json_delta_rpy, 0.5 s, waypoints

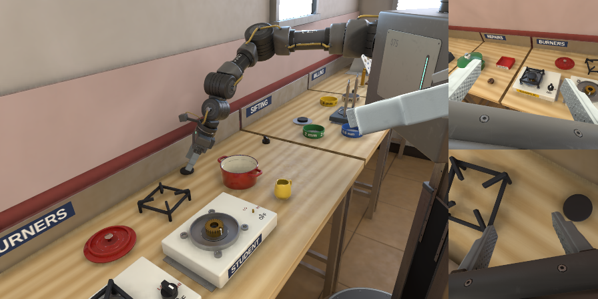R 691 -214 958, 50 5 -86, 10 -100 0, 76. L 413 447 1357, 93 -20 -31, -30 -89 -34, 110. Camera 536 711 1464, 3 -89 -45, -100 -1 -6

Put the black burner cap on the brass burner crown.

{"right": {"position": {"x": 27.7, "y": -97.1, "z": -31.5}, "rotation": {"roll": 0.0, "pitch": -1.5, "yaw": -24.6}}, "left": {"position": {"x": 0.1, "y": -0.1, "z": 0.0}}}
